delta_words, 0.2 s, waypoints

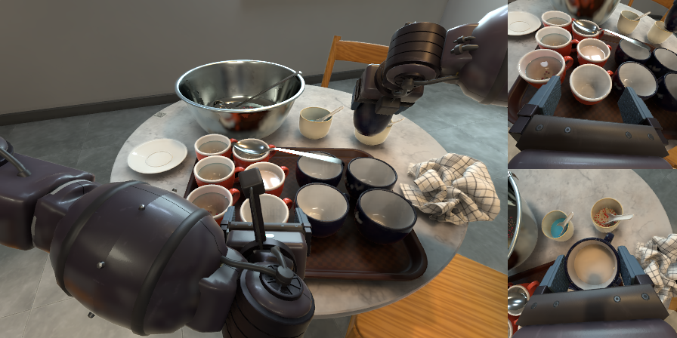R 257 245 508, 15 73 67, 98 0 -22, 75. L 17 323 256, 3 39 92, 100 0 -3, 94. Camera 426, 0 65 76, 100 0 0

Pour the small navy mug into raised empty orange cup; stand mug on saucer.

R up 1 tipaway 0 close 10 L left 2 down 28 cw 3 close 3
